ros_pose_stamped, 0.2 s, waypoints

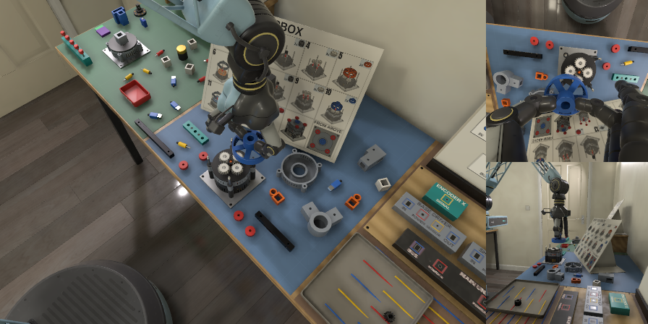R 664 -293 161, -1 0 -100, 16 99 0, 26, tips 0 -28 157, 30 95 176, 0 21 160, -30 103 174. Camera 331 -525 746, 41 31 -86, 58 -82 -2
pose: {position: {x: 0.6642, y: -0.2928, z: 0.1610}, orientation: {x: -0.078, y: -0.997, z: 0.001, w: 0.005}}
gripper: {position: 0.0265}
thumb: {thumb_x: 0.0000, thumb_y: -0.0283, thumb_z: 0.1574}
index: {index_x: 0.0303, index_y: 0.0952, index_z: 0.1763}
middle: {middle_x: 0.0000, middle_y: 0.0214, middle_z: 0.1595}
ring: {ring_x: -0.0303, ring_y: 0.1028, ring_z: 0.1735}

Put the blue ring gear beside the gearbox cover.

pose: {position: {x: 0.7058, y: -0.3417, z: 0.1589}, orientation: {x: -0.044, y: -0.999, z: 0.005, w: 0.006}}
gripper: {position: 0.0115}
thumb: {thumb_x: 0.0000, thumb_y: -0.0209, thumb_z: 0.1545}
index: {index_x: 0.0303, index_y: 0.0948, index_z: 0.1765}
middle: {middle_x: 0.0000, middle_y: 0.0096, middle_z: 0.1543}
ring: {ring_x: -0.0303, ring_y: 0.1080, ring_z: 0.1699}
